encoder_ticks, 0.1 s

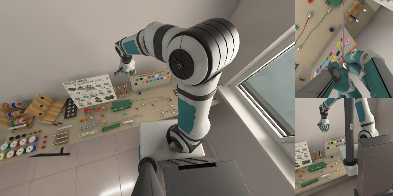R joints -32 14 107 -6 44 42, 539 278 444, 25 7 -97, 96 -11 24, 25, tips 0 28 100, 16 -5 147, 11 13 146, -10 13 146, -16 -5 147. Torso joints 869. Base. Camera 7 183 997, 48 -4 -88, -8 -100 0
1686,2211,3271,1980,2547,2523,25,0,28,100,16,-5,147,11,13,146,-10,13,146,-16,-5,147,869,0,0,2048

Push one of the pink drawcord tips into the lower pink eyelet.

1683,2211,3267,1983,2548,2520,10,0,28,101,15,-5,147,-1,12,142,2,11,142,-15,-5,147,869,0,0,2048
